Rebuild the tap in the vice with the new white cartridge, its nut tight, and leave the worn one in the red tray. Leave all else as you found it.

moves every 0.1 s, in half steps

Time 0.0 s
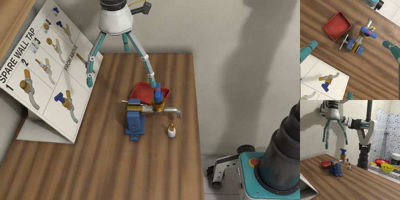C548 R478639401500600500495500400175t500404700i583548700m417548700e528580476

R503498499
B497503500
B490510500
B480519500
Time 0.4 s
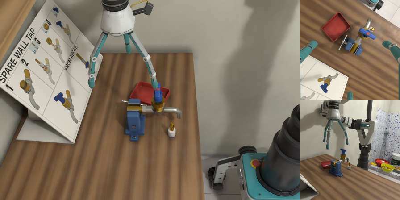C548 R479639400501600499495499400175t500404700i583548700m417548700e530580475

B470528500
R506496485 B463535500
B458540500
B455542500
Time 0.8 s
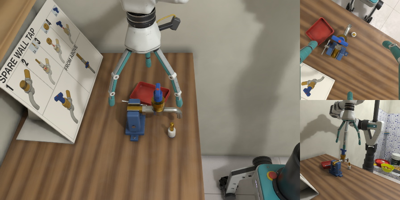C548 R496639381500600500495500400175t500404700i583548700m417548700e544580458

B455541500
B458538500
B464532500
B472526500
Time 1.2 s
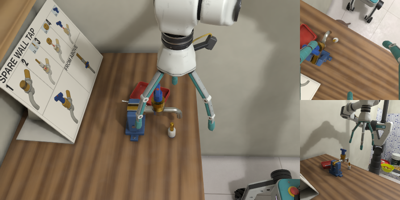C548 R513639364500600500495500400175t500404700i583548700m417548700e561580442

B481517500
B491508500
hold
hold
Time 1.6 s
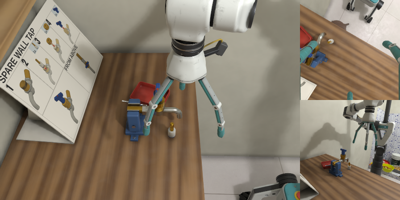C548 R516639361500600500495500400175t500404700i583548700m417548700e566581438

hold
hold
hold
hold
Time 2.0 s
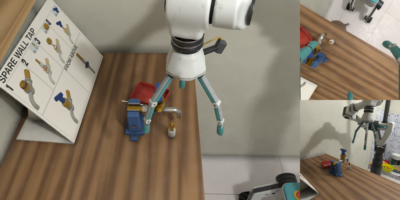C548 R516639362500600500495500400175t500404700i583548700m417548700e566580438

hold
hold
hold
R494498515500510500500t500501500i499499500m501499500
R486498535500522500500t500507500i494497500m506497500
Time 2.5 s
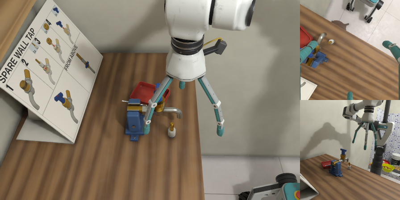C548 R516639362500600500495500400175t500404700i583548700m417548700e566580438

R474500565500530500500t500512500i490494500m510494500
R466504588500532500500t500511500i490495500m510495500
R460508602500532500500t500511500i491495500m509495500e512512556
R457514605500532500500t500511500i490495500m509495500e515508555
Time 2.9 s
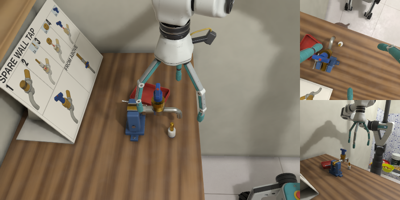C548 R509640376500600499475500403150t500419700i571541700m429541700e568582447

R459520600502532501500t500511500i491494500m509494500e513512548
R463526589502532501500t500511500i491494500m509494500
R473526569502532501500t500511500i491494500m509494500
R481522548500530500500t500511500i490495500m510495500
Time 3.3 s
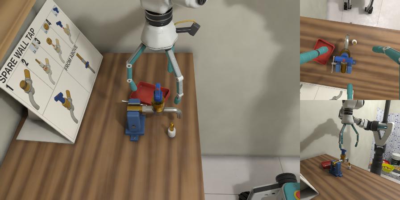C548 R502645393500600500456500410121t500434700i559533700m441533700e570584455

R492512525500520500500t500511500i490495500m510495500
R497504507t500511500i490495500m510495500
Rt500511500i490494500m510494500
Rt500512500i490494500m510494500
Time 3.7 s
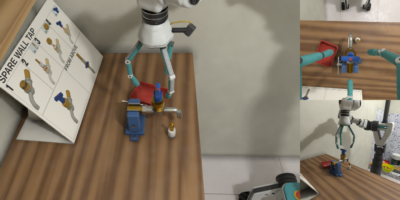C548 R501646397501600499449500414096t500447700i547528700m452528700e570585456

Rt500512500i490494500m510494500
Rt500512500i490494500m510494500
Rt500511500i490494500m510494500
R503496497t500505500i495497500m505497500
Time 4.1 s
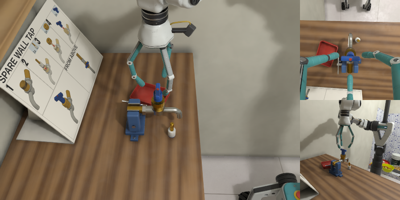C548 R501646397501600500449500414062t500464700i533519700m467519700e570585456

R504494495t500504500i495497500m505497500
Rt500506499i494496499m506496499
R504496495t500501500i499499500m501499500
Rt500499500i499500500m501500500
